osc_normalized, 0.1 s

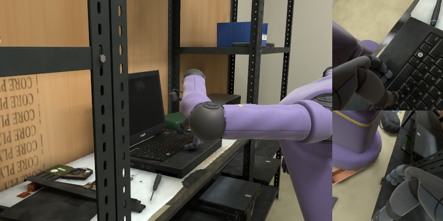R 281 -396 549, -11 -36 -93, 29 88 -38, 83, tips 17 -11 104, 26 92 107, 7 92 107. L 546 240 797, 56 -10 -82, 81 -14 57, 30, tips 17 -17 106, 26 -63 106, 7 -63 106. Camera 119 1137 1100, 48 -86 -20, -87 -49 0

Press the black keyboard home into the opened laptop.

[0.000, 0.000, 0.000, 0.000, 0.000, 0.000, -1.00, 0.000, 0.000, 0.000, 0.000, 0.000, 0.000, 0.000, 0.000, 0.000, 0.009, 0.001, 0.000, 0.000, 0.000, 0.000, 0.25, 0.000, 0.000, 0.000, 0.000, 0.000, 0.000, 0.000, 0.000, 0.000]
